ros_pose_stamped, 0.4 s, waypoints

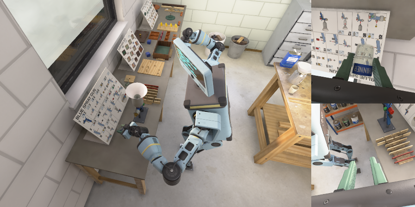R 262 -410 1165, 9 73 -67, 99 -11 1, 30. L 583 295 1026, 81 -24 -54, 29 96 1, 40. Base. Camera 228 811 2079, 12 -59 -79, -98 -21 1
right_pose: {position: {x: 0.2621, y: -0.4096, z: 1.1653}, orientation: {x: -0.682, y: -0.610, z: -0.304, w: 0.266}}
right_gripper: {position: 0.0299}
left_pose: {position: {x: 0.5828, y: 0.2948, z: 1.0261}, orientation: {x: 0.131, y: 0.868, z: -0.065, w: 0.474}}
left_gripper: {position: 0.0397}
base: {forward: 0.0000, left: 0.0000, turn_left: 0.000}

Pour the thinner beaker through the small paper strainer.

right_pose: {position: {x: 0.2620, y: -0.4097, z: 1.1653}, orientation: {x: -0.682, y: -0.610, z: -0.304, w: 0.266}}
left_pose: {position: {x: 0.5733, y: 0.2540, z: 1.1114}, orientation: {x: 0.132, y: 0.868, z: -0.068, w: 0.474}}
left_gripper: {position: 0.0339}
base: {forward: 0.0000, left: 0.0001, turn_left: 0.000}
